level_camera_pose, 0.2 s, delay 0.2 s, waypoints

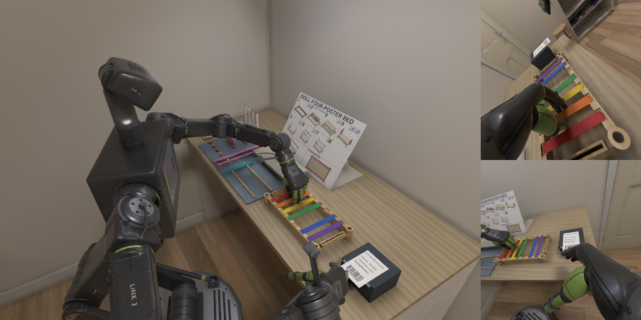R 133 659 446, -32 66 68, 94 18 28, 96, tips 15 -12 123, 21 106 124, 4 106 125, -13 107 122, -28 104 102. L 146 785 851, 3 100 1, -46 1 89, 15, tips 14 -32 125, 24 -61 126, 6 -62 126, -10 -41 63, -22 -39 57. Base. Camera 839, -4 57 82, 100 7 0
R533665361468566568594518528096t500500500i500500500m500500500r500500500l500500500 L537696463503600501454501589015t500500500i500500500m500500500r500500500l500500500 B500500500

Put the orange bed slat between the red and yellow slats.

R533665362 L536697463502600500454501589000t501497499i500502499m500502499l500500501
